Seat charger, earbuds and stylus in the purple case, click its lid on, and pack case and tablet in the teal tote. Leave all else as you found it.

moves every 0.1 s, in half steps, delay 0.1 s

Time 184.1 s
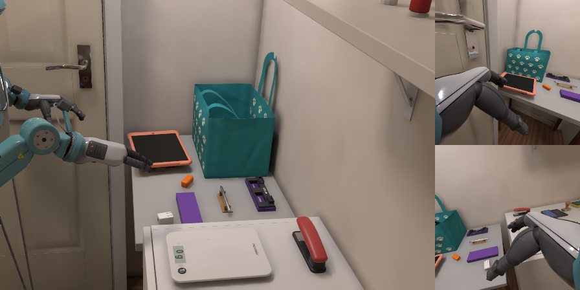C527 R454640504525565572595496470096t515488623i521606624m504606625e364639437 L392664602566568469446515417096t515512623i521394624m504394625e288609566

hold
R500486500
R500466500
R500438500
R500416500
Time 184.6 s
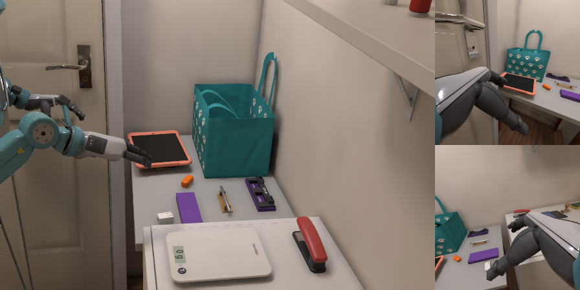C527 R454633504525565572595496470096t515488623i521606624m504606625e367638437 L392664602566568469446515417096t515512623i521394624m504394625e288609566

R500402500
R500396500
R500394500e580468516
R501394503e586460517
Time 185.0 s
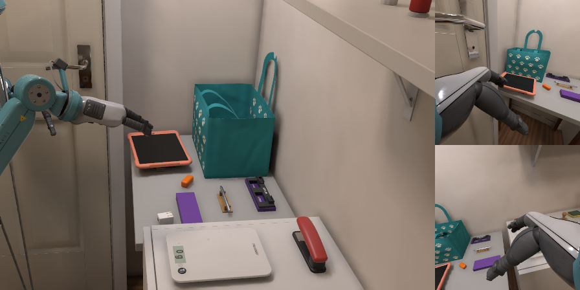C527 R454611504525565572595496470096t515488623i521606624m504606625e382634441 L392664602566568469446515417096t515512623i521394624m504394625e288609566

R502396501
R500400500e585440507
R500416500e574438494
R500436500e553450499
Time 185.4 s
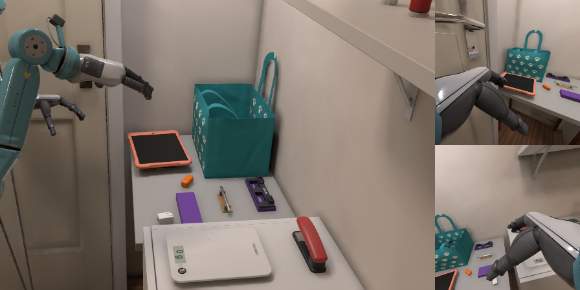C527 R454590504525565572595496470096t515488623i521606624m504606625e399622442 L392664602566568469446515417096t515512623i521394624m504394625e288609566

R500462500
hold
R500498500
hold
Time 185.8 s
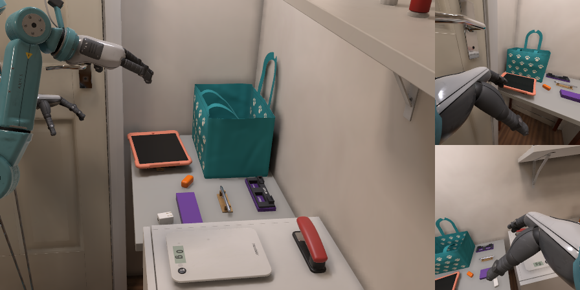C527 R454585504525565572595496470096t515488623i521606624m504606625e403618443 L392664602566568469446515417096t515512623i521394624m504394625e288609566

hold
R500506500e499508506 L500506500
R502520501e500526516 L500518500e495508518
R503536499e501546523 L500534500e494518528
R503548499e501558523 L500546500e496524532
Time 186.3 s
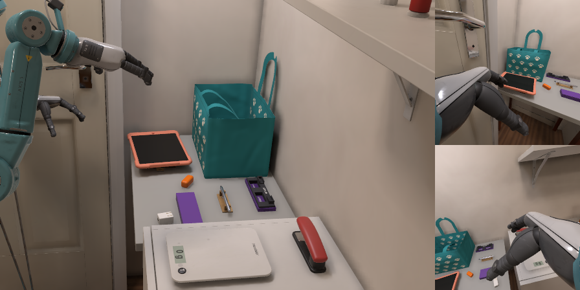C527 R454588504525565572595496470096t515488623i521606624m504606625e403624446 L392667602566568469446515417096t515512623i521394624m504394625e287611569

R502556501e498562521 L500556500e498528533
R500552500e500558521 L500552500e501530528
R500544500e506552519 L500544500e501528519
R500540500e510548519 L500540500e502526517
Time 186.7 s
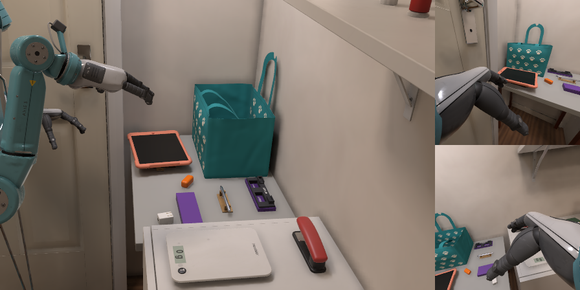C527 R454600504525565572595496470096t515488623i521606624m504606625e403637450 L392678602566568469446515417096t515512623i521394624m504394625e287618575

R499540502e508550523 L500540500e502526517
R497534501e513544527 L500536500e503522515
R498520499e516532529 L500522500e501516510
R498506499e509514521 Le500506504
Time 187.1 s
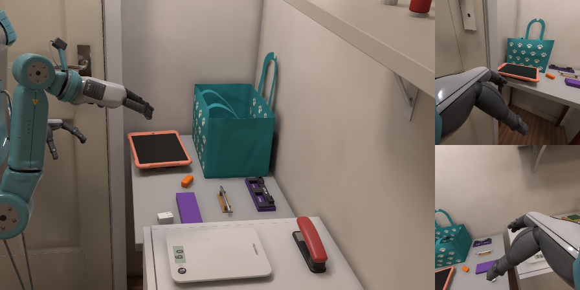C527 R454607504525565572595496470096t515488623i521606624m504606625e405646455 L392686602566568469446514417096t515512623i521394624m504394625e288622578

hold
hold
hold
hold
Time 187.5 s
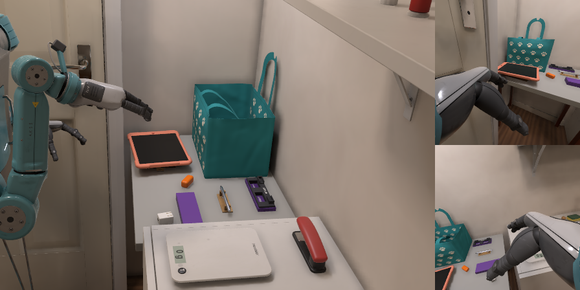C527 R454607504525565572595496470096t515488623i521606624m504606625e406646456 L392686602566568469446515417096t515512623i521394624m504394625e288622578

L500500500 B502499499
B509494496
B518488491
B528481486
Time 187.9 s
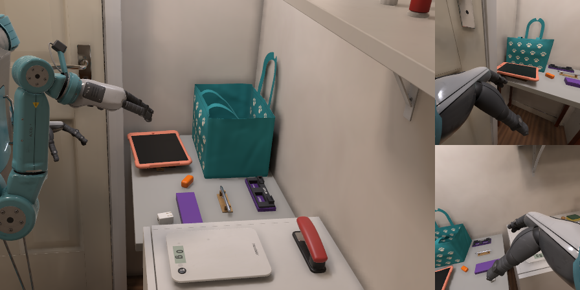C527 R456607502526565571595496469096t515488623i521606624m504606625e409646453 L395686600566568468445515418096t515512623i521394624m504394625e292622576

B537475481
B544471478
B548467476
B551465475
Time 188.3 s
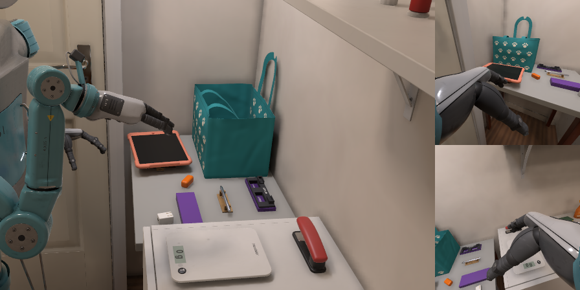C527 R472608482530565570593496463096t515488623i521606624m504606625e423646435 L417686584564568464440515421096t515512623i521394624m504394625e315622566

B551465474
B549466475
B546469476
B541473479
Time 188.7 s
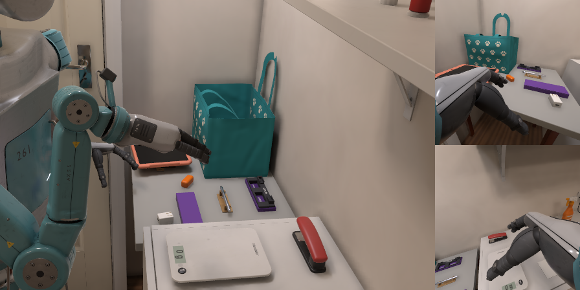C527 R491608455535565567590496456096t515488623i521606624m504606625e438646412 L445686561561568459434515426096t515512623i521394624m504394625e341622551

B534477483
B525483487
B515490492
B506496497
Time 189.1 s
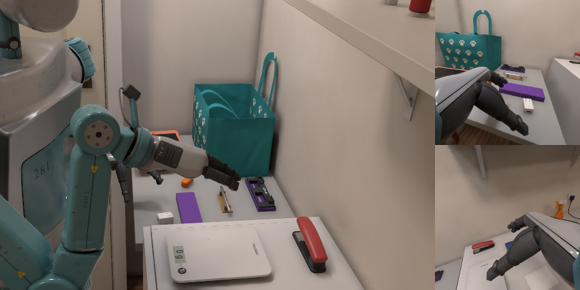C527 R502608438539565565587497452096t515488623i521606624m504606625e445646400 L460686546559568457431515429096t515512623i521394624m504394625e354622543

hold
hold
hold
hold
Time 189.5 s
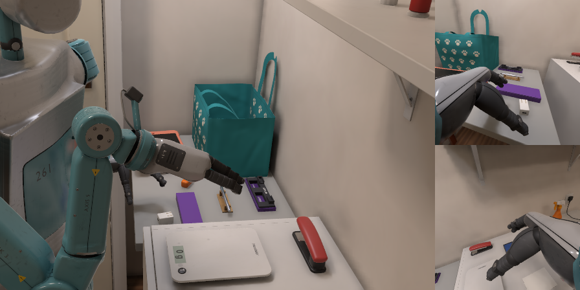C527 R502608437539565565587496451096t515488623i521606624m504606625e445646400 L461686546559568456431515430096t515512623i521394624m504394625e354622543

hold
L501502498502504501500
L507504492508512502500
L514508483515524506500
L520512476525538509500e517526514
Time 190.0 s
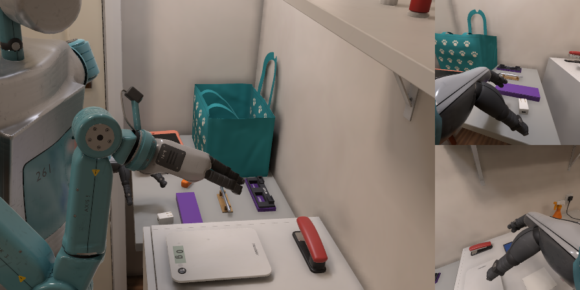C527 R502608437539565565587496451096t515488623i521606624m504606625e445646400 L462687544555571455426516435096t515512623i521394624m504394625e355624545

L522514471535552507500e524532522
L524512468540564506500e530536532
L522510468546574504500e537540536
L519506474550580500500e540540535
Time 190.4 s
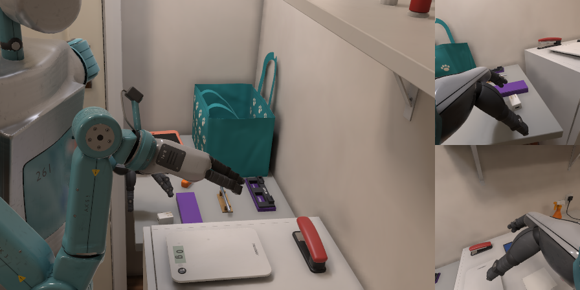C527 R502608437539565565587496451096t515488623i521606624m504606625e445646400 L466690538533585458406524476096t515512623i521394624m504394625e362632550

L516500479551586494500e546538541
L514496487551588489500e551536541
L512492495551586486500e551534536
L508490502547582484500e550530534
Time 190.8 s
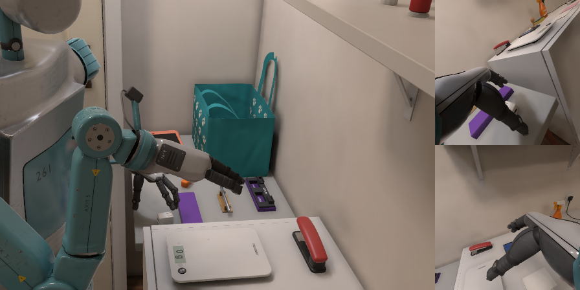C527 R502608437539565565587496451096t515488623i521606624m504606625e445646400 L468691535517596479415526545096t515512623i521394624m504394625e372639558

L507486508541576483500e547524530
L508486511534566484500e541520525
L505486512527552487500e534514521
L503490511519538490500e524510515
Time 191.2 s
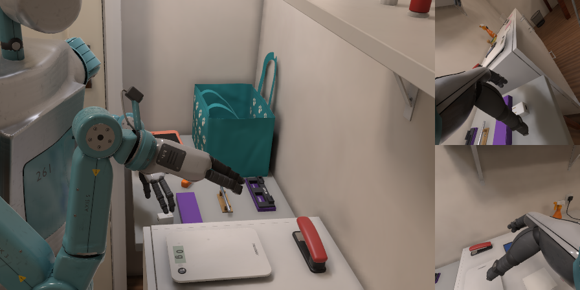C527 R502608437539565565587496451096t515488623i521606624m504606625e445646400 L470688537523597496454514588096t515512623i521394624m504394625e381644564

L502494505512524495500e516506509
hold
hold
hold
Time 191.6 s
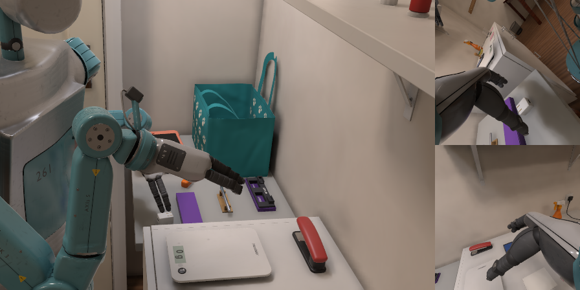C527 R502608437539565565587496451096t515488623i521606624m504606625e445646400 L470687538526597500468509594096t515512623i521394624m504394625e383644565

hold
hold
Li501500500
Li502500500m501500500
Lm502500500
Li502500500
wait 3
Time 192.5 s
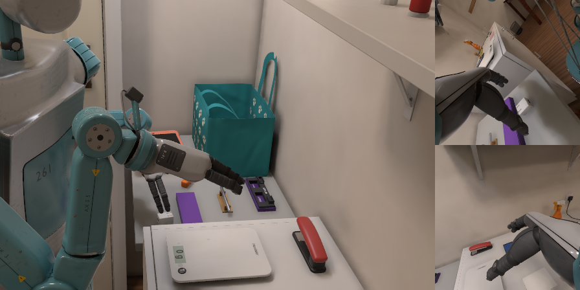C527 R502608437539565565587496451096t515488623i521606624m504606625e445646400 L470687538526597500467509594096t515512623i524395624m506394625e383644565

hold
L502506501499500502500t500496501i500508501m500505500
L506514501t500490501i500514501m500511500
L507518499500500504500t500488501i500514500m500512500
L507518499500500504500t500487500i500511500m500512500
L506518501500500504500t500488500i500512500m500512500
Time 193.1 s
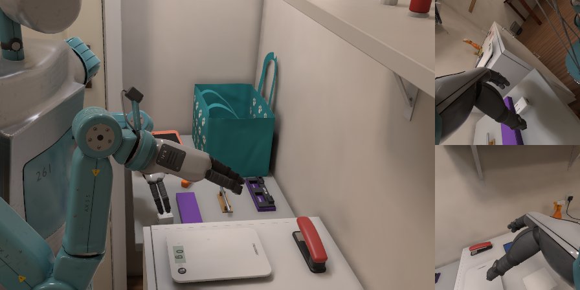C527 R502608437539565565587496451096t515488623i521606624m504606625e445646400 L471690538523597500467508594079t515501624i524410625m506405625e385646565

L506518501500500504500t500488500i500513500m500512500
L506518501500500504500t500488500i500510500m500512500
L506518501t500490500m500506500
L504518500499500502500t500497500m501505500
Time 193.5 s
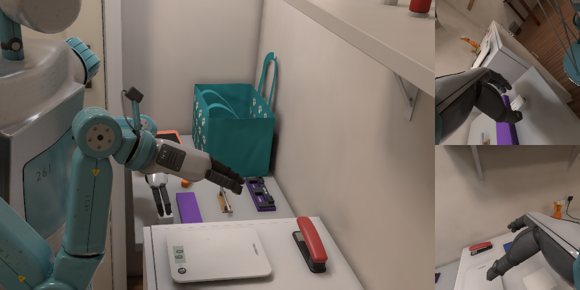C527 R502608437539565565587496451096t515488623i521606624m504606625e445646400 L473694539521598500467507594050t515486624i524424625m506420625e388647566

L504518500499500502500t500497500m501504500
L504518500t500499500i500502500m500502500
L503520499501500503500t500491499i499505499m500504499
L501520498t500499500i500501500m500501500
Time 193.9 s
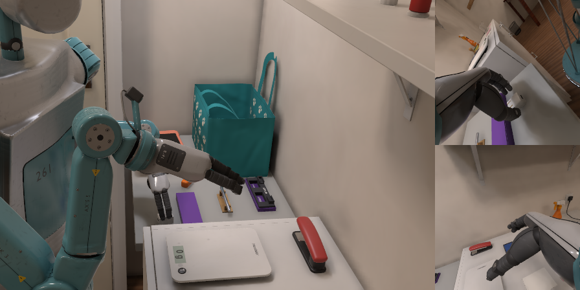C527 R502608437539565565587496451096t515488623i521606624m504606625e445646400 L474698539519598499467507594043t515483624i524426625m506424625e389648565

L502518501i500498500
L502510501
hold
hold
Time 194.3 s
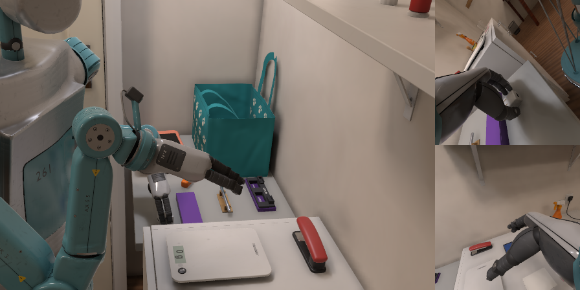C527 R502608437539565565587496451096t515488623i521606624m504606625e445646400 L474701539519598499467507594042t515481624i524425625m507425625e390649565

Lt500497500i500502500m500503500
Lt500495500i500505500m500505500
Lt500495500m500505500
Lt500495500i500505500m500505500
Lt500496500i500505500m500505500
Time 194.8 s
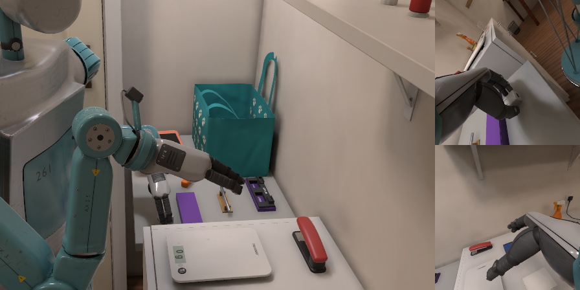C527 R502608437539565565587496451096t515488623i521606624m504606625e445646400 L474701539519598499467507594032t515477624i524429625m507430625e390649565

Lt500496500i500505500m500505500
Lt500496500i500505500m500505500
Lt499500500i500502500m500501500
Lt500493498i500502499m500503498
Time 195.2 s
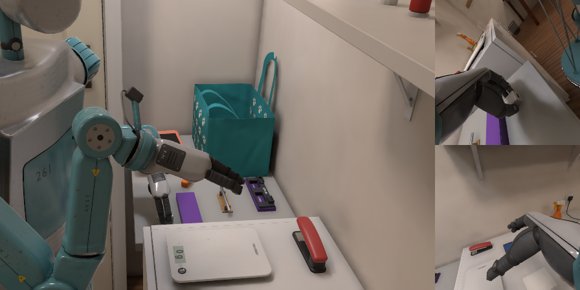C527 R502608437539565565587496451096t515488623i521606624m504606625e445646400 L474701539519598499467507594025t515475625i524434626m507434626e390649565

Lt501485496i499505498m499506497
Lt502479493i499508497m499509496
L500492500t502481494
L504480502498498499500i499509498m500510497
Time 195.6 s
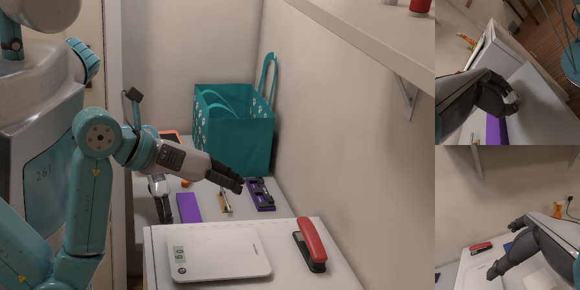C527 R502608437539565565587496451096t515488623i521606624m504606625e445646400 L474701539519598499467507594023t515472624i524434625m506435625e390648565

L513464509499490497500
L524450520500482496500e500502496
L542446532500470491500
L560450544499460488500
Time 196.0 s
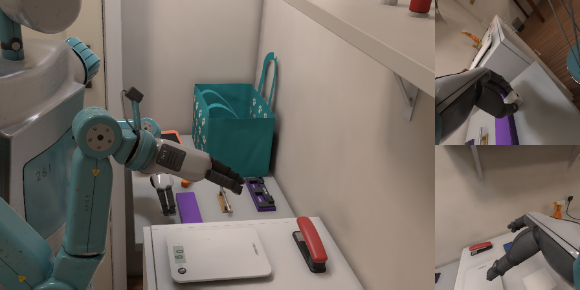C527 R502608437539565565587496451096t515488623i521606624m504606625e445646400 L478692542521598501458508590023t516472624i524434625m507435625e390649565

L574464553498456487500
L582478558498456487500
L583492561499456488500
L585498562500456487500e553534474
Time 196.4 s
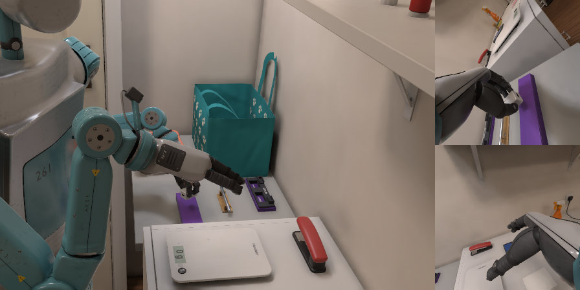C527 R502608437539565565587496451096t515488623i521606624m504606625e445646400 L494685553528596508432514572023t516472624i524434625m507435625e398654562

L586500560503456486500e558534468
L587500558505454487500e563532463
L584500559507454488500e567528459
L584502559507452488500
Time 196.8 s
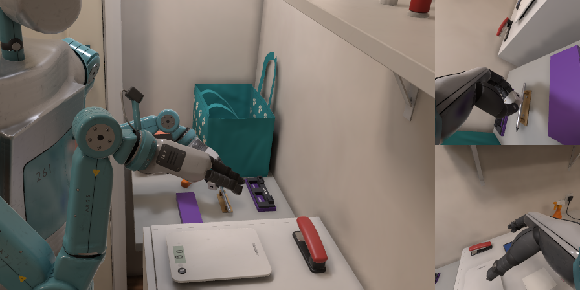C527 R502608437539565565587496451096t515488623i521606624m504606625e445646400 L513685567533593519414521546023t516472624i524434625m507435625e412661555

L587506558509452487500
L585510557509452487500e578510465
L581514555509454487500e572502480
L572518552508456489500e570498481
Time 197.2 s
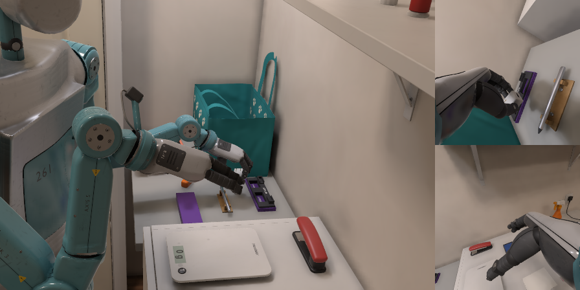C527 R502608437539565565587496451096t515488623i521606624m504606625e445646400 L531686580531588535405527515023t516472624i524434625m507435625e429663548

L556520539507466490500e558496481
L540518526506476494500e542496486
L520512513505488496500e523498492
Le506500497
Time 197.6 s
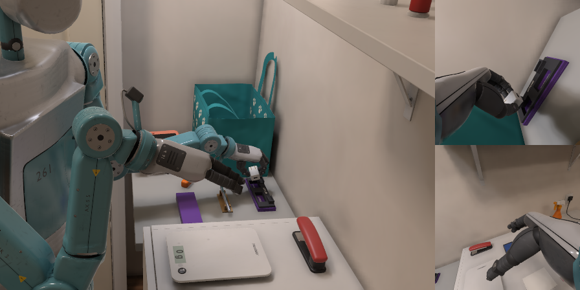C527 R502608437539565565587496451096t515488623i521606624m504606625e445646400 L542690589527585545406532494023t516472624i524434625m507435625e438662545

L500500500
hold
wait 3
L499500502
hold
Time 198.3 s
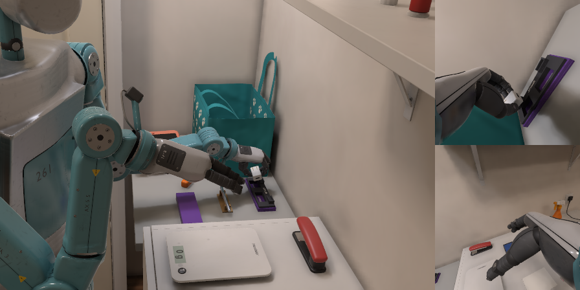C527 R502608437539565565587496451096t515488623i521606624m504606625e445646400 L542690589527585546406533494023t516472624i524434625m507435625e438662545

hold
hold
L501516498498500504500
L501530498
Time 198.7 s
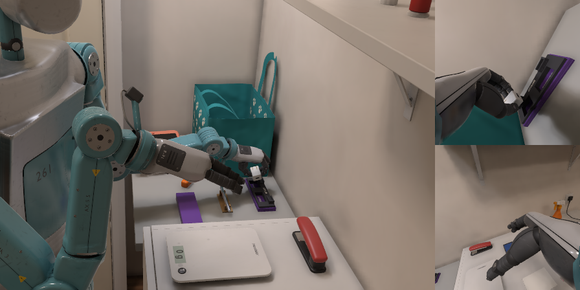C527 R502608437539565565587496451096t515488623i521606624m504606625e445646400 L542691589526585546406532494023t516472624i524434625m507435625e438662545

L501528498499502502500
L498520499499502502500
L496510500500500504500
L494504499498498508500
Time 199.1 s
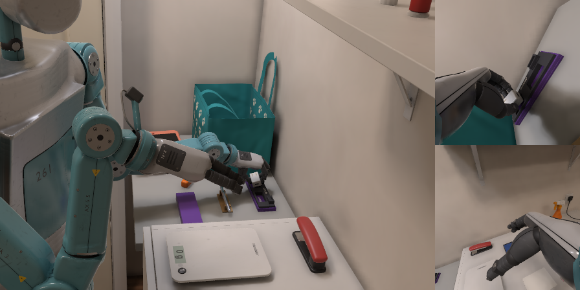C527 R502608437539565565587496451096t515488623i521606624m504606625e445646400 L542696589525586545405530495023t516472624i524434625m507435625e438662545

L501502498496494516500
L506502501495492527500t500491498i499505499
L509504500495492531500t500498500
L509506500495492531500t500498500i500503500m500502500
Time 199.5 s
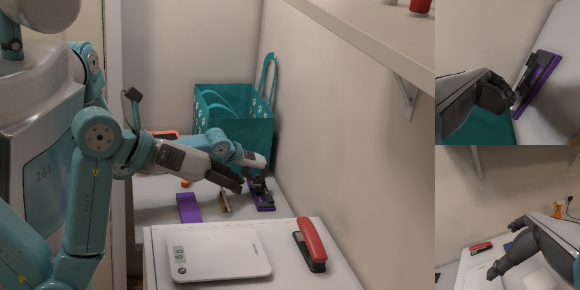C527 R502608437539565565587496451096t515488623i521606624m504606625e445646400 L542696589508590543402514489000t517455619i522444623m506444622e446660545

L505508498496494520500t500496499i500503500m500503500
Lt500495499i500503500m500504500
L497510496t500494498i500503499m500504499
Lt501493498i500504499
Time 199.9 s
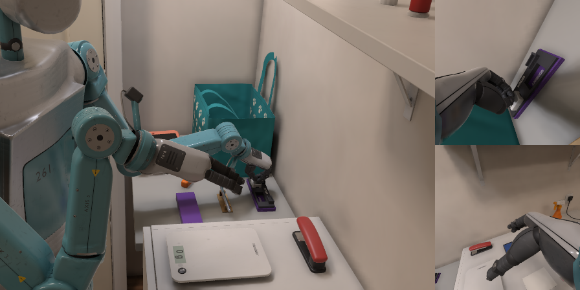C527 R502608437539565565587496451096t515488623i521606624m504606625e445646400 L543696589500591542401506486000t516455620i522446623m506447622e451658545

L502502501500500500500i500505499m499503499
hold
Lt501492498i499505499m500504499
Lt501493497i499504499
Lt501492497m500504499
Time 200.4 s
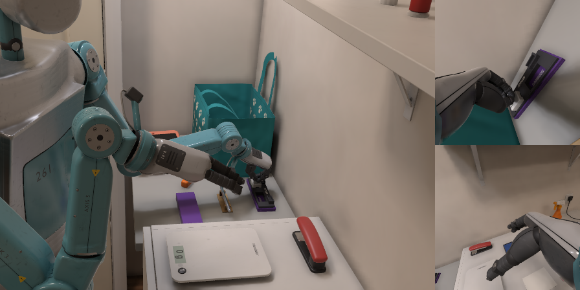C527 R502608437539565565587496451096t515488623i521606624m504606625e445646400 L543695589499591542401506486000t516454621i523446624m506449623e451658545

Lt500497498i500503499m500502499
L500500500t499500500i501500500m499500500
L499490497t499508501i501494501m500493501
L494474494498502499500t499519503i501488502m500485502
L480456496496510495500t499524503i500484501m501482502
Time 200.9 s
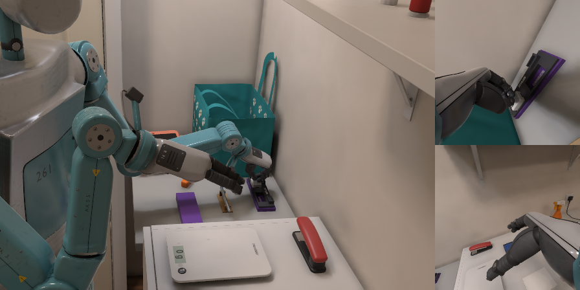C527 R502608437539565565587496451096t515488623i521606624m504606625e445646400 L542693588500591541401506487006t515463622i524440625m506442624e450658546

L454452500493518492500i500485501m501485501
L421466507489528487500i500491500
L398480513483536484500m500496500
L388488514483538486500t500501500
